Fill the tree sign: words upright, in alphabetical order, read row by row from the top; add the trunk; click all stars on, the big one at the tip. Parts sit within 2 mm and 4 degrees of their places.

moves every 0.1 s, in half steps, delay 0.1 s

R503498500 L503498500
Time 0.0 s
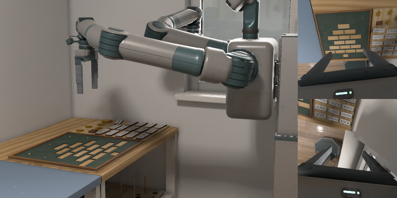C510 R554565822500600500532500595128e509520755 L435578728500600500531500595128e471523651

R509498484
R518498461e492536487
R527498438e486564488
R531500422e483588493
R528500426e486580495
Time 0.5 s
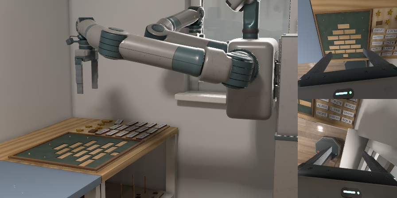C510 R556565817500600500532500595128e508523754 L435578728500600500531500595128e471523651

R521500443e491560499
R513500465e496538502
hold
R506500492
hold
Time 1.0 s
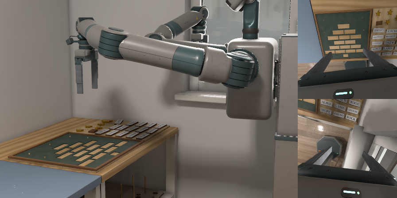C510 R559565808500600500532500595128e506533753 L435578728500600500531500595128e471523651

hold
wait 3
R504496501
R507496500
hold
hold
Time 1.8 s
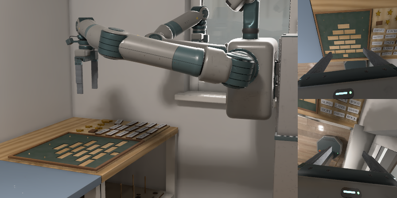C510 R560565807500600500532500595128e506533753 L435578728500600500531500595128e471523651

hold
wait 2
B500500505
B500500513
R501498498 B500500522
B500501530
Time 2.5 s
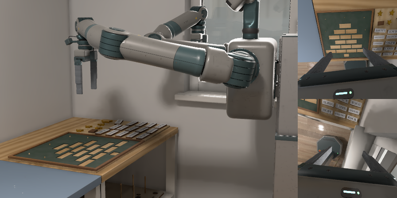C510 R557565807500600500529500596128e505533752 L434578724500600500529500596128e471523649

B500501538
B500501546
B500501553
B500501560
B500501566
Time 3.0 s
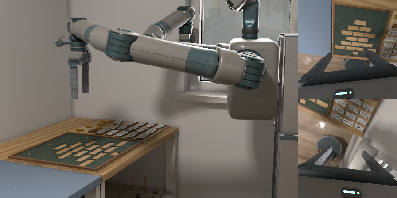C510 R540565796500600500514500599128e498533736 L432578695500600500514500599128e479523629

B500501572
B500501577
B500501580
B500501583
B500501585
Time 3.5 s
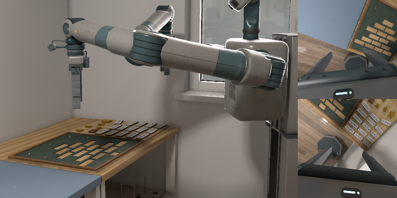C510 R515565773500600500487500599128e491533704 L438578647500600500487500599128e500523597

B500502587
B500502587
B500501586
B500501585
B500501582
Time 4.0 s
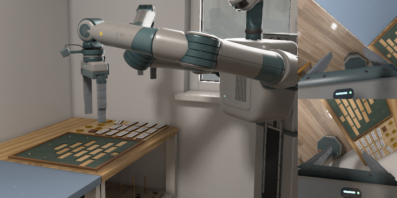C510 R494565735500600500454500589128e495533659 L464578590500600500454500589128e543523562

B500502579
B500501574
B500501569
B500501564
B500501558
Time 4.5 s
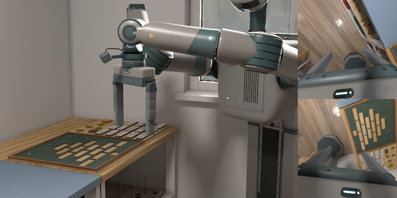C510 R488565706500600500434500576128e505533635 L493578558500600500434500575128e573523551

B500501550
B500501542
B500501535
B500500527
B500500518
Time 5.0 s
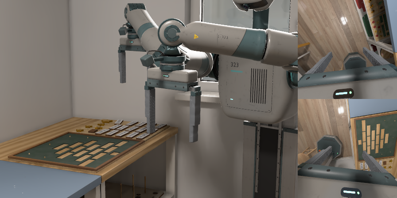C510 R487565685500600500423500564128e517533617 L516578540500600500423500564128e599523546

B500500508
hold
hold
hold
hold
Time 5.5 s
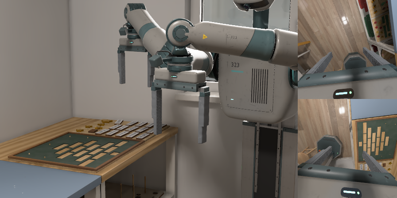C510 R487565683500600500422500562128e520533614 L519578538500600500422500562128e603523545

R498510516500514500460
R490524535500530500460
R467546560500554500460e420538526
R442566584500576500460e402524538
R426584611500598500460e391488553
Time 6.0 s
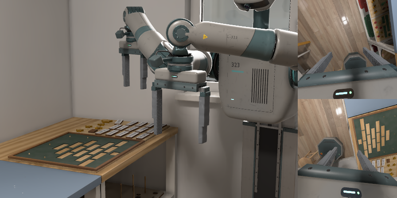C510 R485569688500600500434500575069e514535616 L519578538500600500422500562128e603523545

R422596634500612500487e377474569
R434602654500622503500e363472589
R449606668500626503500e344504612
R469608674502628501500
R487608677502628501500
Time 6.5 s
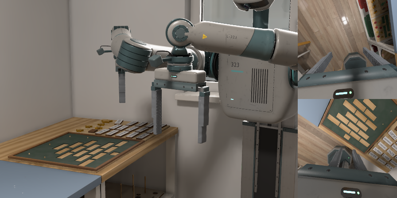C510 R472588715501600499504501600041e488532631 L519578538500600500422500562128e603523545

R506608674502626501500
R524606667503626502500
R539606655503626502500
R550604644502628501500e419582656
R553604633502628501500e436578648
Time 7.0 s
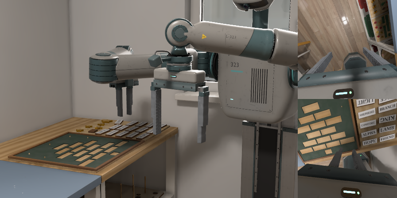C510 R474610747500600499578500563041e460546662 L519578539500600500422500562128e603523545

R547604627503626500500
R532596621503616500500
R515588614502604501500
R502570597502586501500
R498554579502568501500
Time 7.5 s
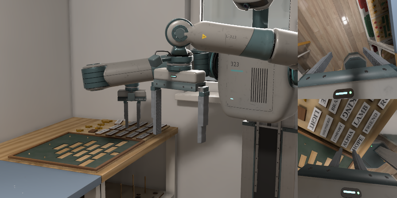C510 R480629771500600499599500488041e449557692 L519578539500600500422500562128e603523545

R498536555502546501500
R498522533502528501500
R500510517502514501500
hold
hold
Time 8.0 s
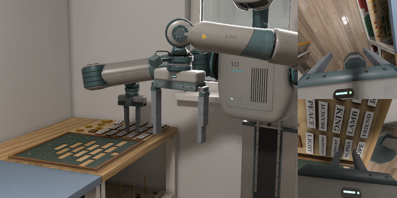C510 R480636780500600500592500461041e447559704 L519578538500600500422500562128e603523545

hold
hold
hold
hold
R504498498
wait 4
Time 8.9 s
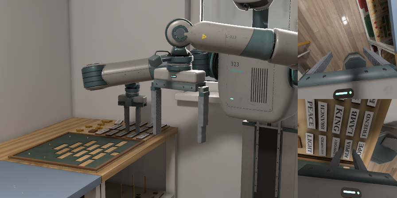C510 R480636780500600500592500461041e447559704 L519578538500600500422500562128e603523545

R503502500500502500500
R503508500
R503514500
R504516501
R504514501
R504510501
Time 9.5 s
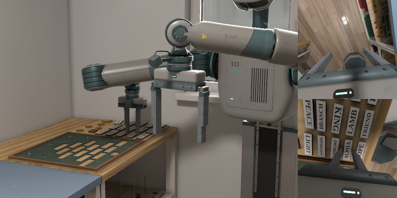C510 R480638780500600500592500460041e448560704 L519578538500600500422500562128e603523545

R503506500
R502502501
hold
hold
hold
R503498500500500500483
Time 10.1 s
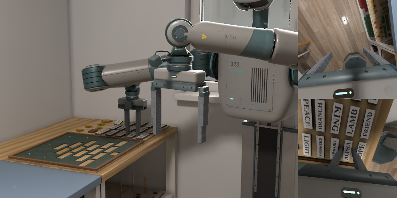C510 R480640780500600500592500460041e448560704 L519578538500600500422500562128e603523545

hold
hold
hold
R502492501
R502482501500500500493
R493474495
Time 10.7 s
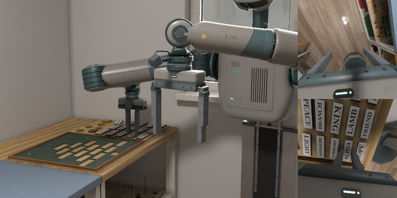C510 R480639780500600500592500460029e448560704 L519578538500600500422500562128e603523545

R479470485e503492468
R452472471e507492441
R422474454
R393480436
R371484423
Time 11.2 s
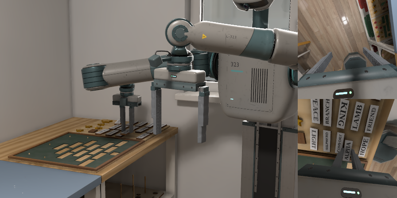C510 R472634776500600500592500460029e448558697 L519578538500600500422500562128e603523545

R359488415
R353492410
R350496410
R349496409
R349498409
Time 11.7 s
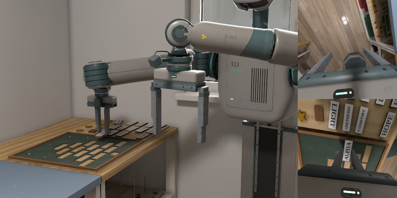C510 R441633758501600500592499460029e454553676 L519578538500600500422500562128e603523545

R349500409
R356504412500502503500
R366508419
R387512432
R409516445
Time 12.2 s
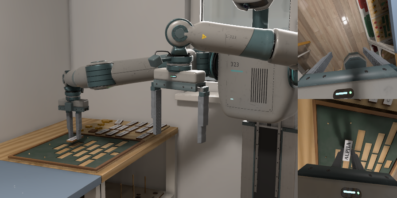C510 R413634741501600501591499459029e456553670 L519578538500600500422500562128e603523545

R435516461
R457512474
R476506485
R490502493499500502500
hold
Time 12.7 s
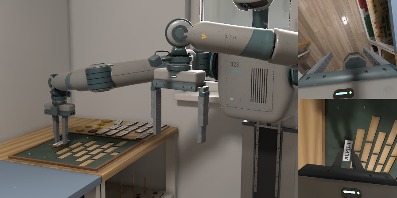C510 R403637736500600500591500459029e456555671 L519578538500600500422500562128e603523545

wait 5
R502500501
R503506502
R502510501
R504512501
R503512500
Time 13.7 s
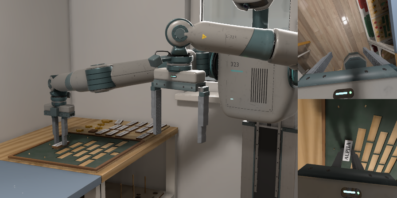C510 R403638736500600500591500459029e456556671 L519578538500600500422500562128e603523545

R503510500
R503506500
hold
hold
hold
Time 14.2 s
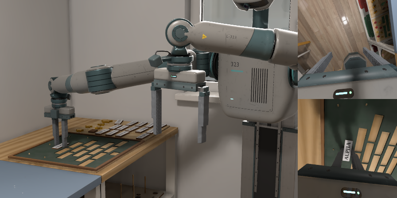C510 R403640735500600500591500459029e456557671 L519578538500600500422500562128e603523545

hold
R502498501
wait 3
R503498500500500500510
R503498500500500500504
R503494500
R503482500
R507470505499502502500
